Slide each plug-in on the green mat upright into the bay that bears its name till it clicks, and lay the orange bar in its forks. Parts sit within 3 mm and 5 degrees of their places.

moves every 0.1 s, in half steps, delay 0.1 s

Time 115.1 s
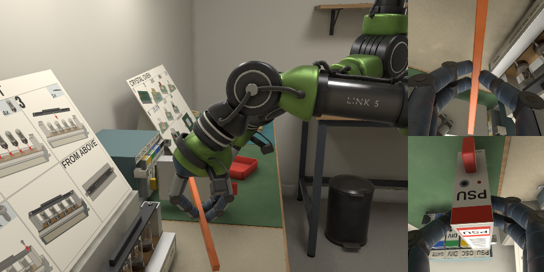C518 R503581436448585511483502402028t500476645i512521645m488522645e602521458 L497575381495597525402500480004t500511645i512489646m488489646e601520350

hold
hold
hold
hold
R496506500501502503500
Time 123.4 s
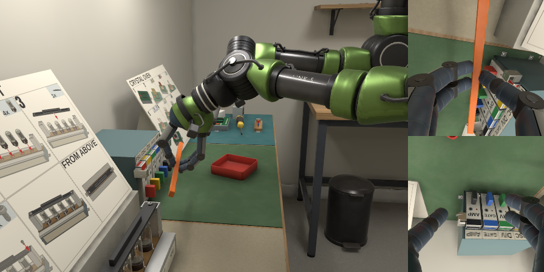C518 R496569485456589492516499401070t500456646i512543647m488543646e609521461 L483572429468594511405468501004t500511645i512489646m488489646e580520363

R568448607500472500500 L465492625487512522500
R564452601501472498500 L462498617489512522500
R553458587503474499500 L456506594491510518500
R542466568503478499500 L457514568493510514500
R527480540503486499500 L470512534496506509500
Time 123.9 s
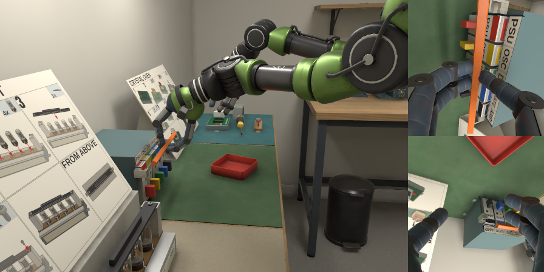C518 R510558508459590483537499407070t500456646i512543647m488543646e614521458 L474571456453588505413453513004t500511645i512489646m488489646e567512384

R514488516 L488506512
hold
R504496496500500500500
R504498497
hold
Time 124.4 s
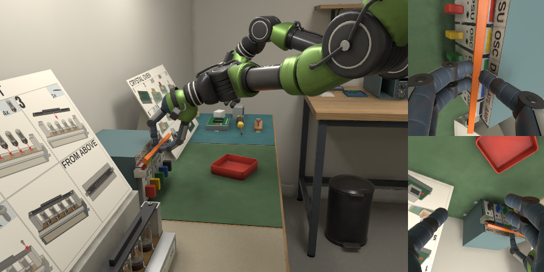C518 R514556513460590481542500409070t500456646i512543647m488543646e613521458 L470573461450587504415450517004t500511645i512489646m488489646e563509389

L500498500
L496504498
L493508496
L494512495
L496510498
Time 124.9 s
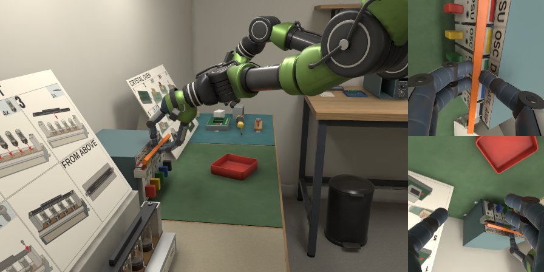C518 R514556513460590481542500409070t500456646i512543647m488543646e612521458 L469574461450587504415450517004t500511645i512489646m488489646e562508390

L502508501
L503504504
L504500506
L503498508
L502498505503500499500
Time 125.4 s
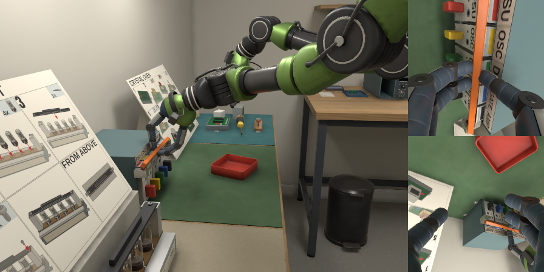C518 R514556513460590481542500409070t500456646i512543647m488543646e612521458 L469576462450587504415450517004t500511645i512489646m488489646e561507391

L502502501505500498500
L503504499507500499500
L504504497507500499500
hold
hold
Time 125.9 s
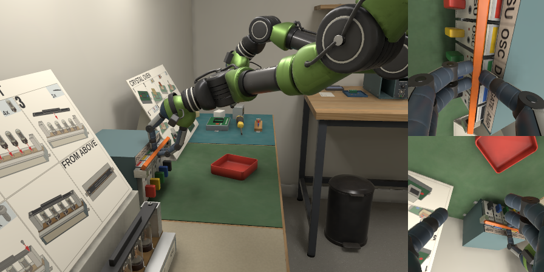C518 R514556513460590481542500409070t500456646i512543647m488543646e612521458 L469577462451587507415450515004t500511645i512489646m488489646e561507391

hold
hold
L504498497503502508500t500494498i500506498m500506498
L504496496504502515500t500500499i500501500m500501500
L507496495505500525500t500501500i500498500m500499500
L506492496506500529500t500502500i500497500m500497500
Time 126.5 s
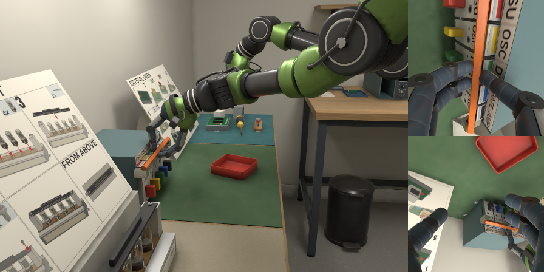C518 R514556513460590481542500409070t500456646i512543647m488543646e612521458 L469577462448585509416447515006t500512645i512489646m488489646e562508390

L506494496506500534500
L504494497506500534500
Lt500501500
L500498500503500513500t500502500m500499500
L498502499
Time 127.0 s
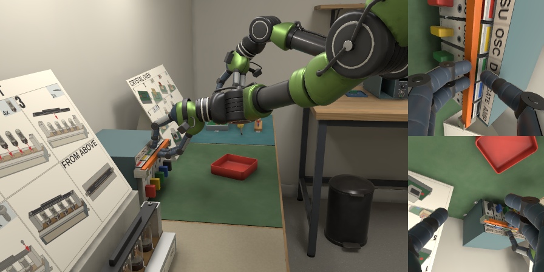C518 R514556513460590481542500409070t500456646i512543647m488543646e612521458 L469576462430571512430429512011t500514645i512486646m488486646e565509390

L499506497
hold
hold
hold
hold
L522490495499500497500t500509500i500490500m500490500
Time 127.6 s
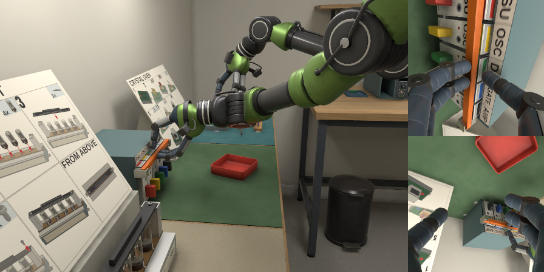C518 R514556513460590481542500409070t500456646i512543647m488543646e612521458 L469577462429569512431428511013t500516645i512485646m488485646e564508391

L545478491500500496500t500518500i500479500m500479499
L571466486500500491500t500522500i500476500m500476500
L585456482497500487500i500484500m500484500
L593448483497500483500
L593444483496500480500
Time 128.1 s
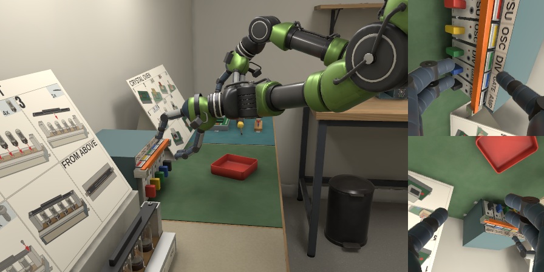C518 R514556513460590481542500409070t500456646i512543647m488543646e612521458 L479572460432573512428432512055t500536645i512464646m488464646e572514382

L588444485497500479500
L580448486497500479500
L571454488496500480500
L557462488496500485500
L537476494498500490500
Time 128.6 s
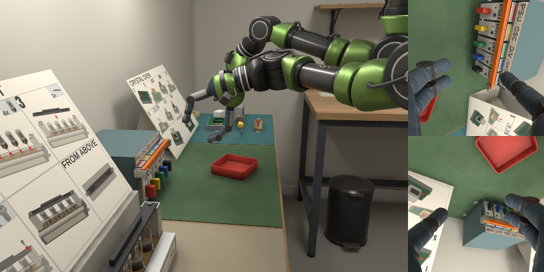C518 R514556513460590481542500409070t500456646i512543647m488543646e612521458 L498561457444582510419443513060t500539645i512462646m488462646e581518372

L518488495
hold
hold
hold
hold
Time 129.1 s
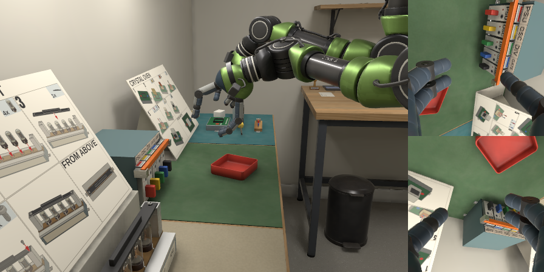C518 R514556513460590481542500409070t500456646i512543647m488543646e612521458 L502558456448585509416447514060t500539645i512462646m488462646e582519371

hold
hold
hold
hold
hold
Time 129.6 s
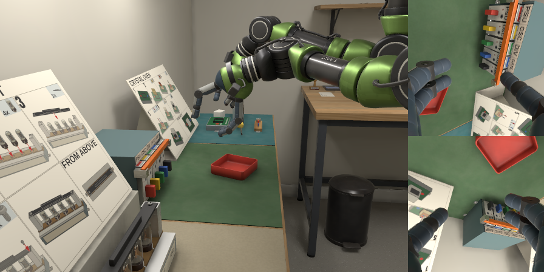C518 R514556513460590481542500409070t500456646i512543647m488543646e612521458 L502558456448585509416447514060t500539645i512462646m488462646e582519371

hold
hold
hold
hold
hold
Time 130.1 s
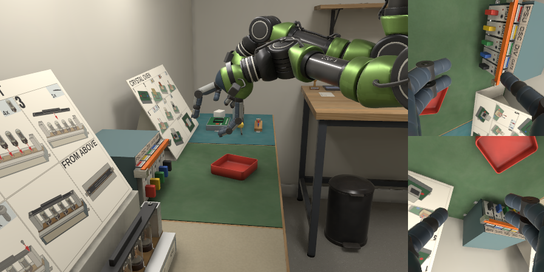C518 R514556513460590481542500409070t500456646i512543647m488543646e612521458 L502558456448585509416447514060t500539645i512462646m488462646e582519371

done
